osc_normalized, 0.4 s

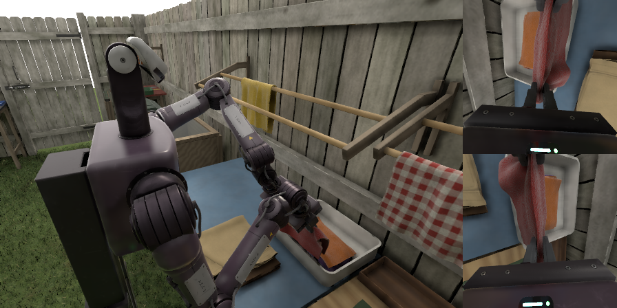R 549 -130 218, 53 6 -84, 84 9 54, 10. L 535 5 220, 53 5 -84, -84 -9 -54, 11. Base. Camera 52 -605 811, 35 83 -44, 92 -40 -1

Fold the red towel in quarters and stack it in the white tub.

[0.001, 0.005, 0.001, 0.000, 0.000, 0.000, 0.86, 0.000, 0.005, 0.000, 0.000, 0.000, 0.000, 0.85, -0.002, 0.005, 0.001]
